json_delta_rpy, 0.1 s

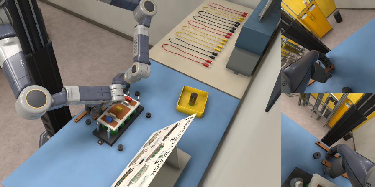R 323 -56 14, 0 -1 -100, -100 1 0, 27, tips 15 26 124, 23 68 125, 6 69 125, -10 40 66, -22 39 59. L 326 153 13, 0 0 -100, 100 -1 0, 14, tips 16 -35 122, 23 -65 124, 6 -64 123, -10 -40 63, -21 -39 57. Base. Camera 830 -519 889, -34 59 -73, 83 55 5

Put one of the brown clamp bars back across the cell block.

{"right": {"grip": 0.32, "thumb": {"thumb_x": -0.5, "thumb_y": 2.2, "thumb_z": 0.1}, "index": {"index_x": 0.0, "index_y": -1.4, "index_z": 0.7}, "middle": {"middle_x": 0.0, "middle_y": -2.3, "middle_z": 0.1}}, "left": {"grip": 0.29, "thumb": {"thumb_x": -0.8, "thumb_y": 6.1, "thumb_z": 1.8}, "index": {"index_x": 0.8, "index_y": -3.4, "index_z": 0.6}, "middle": {"middle_x": 0.0, "middle_y": -2.6, "middle_z": 0.7}, "ring": {"ring_x": 0.0, "ring_y": 0.0, "ring_z": 1.8}, "little": {"little_x": -0.5, "little_y": 0.0, "little_z": 1.6}}}
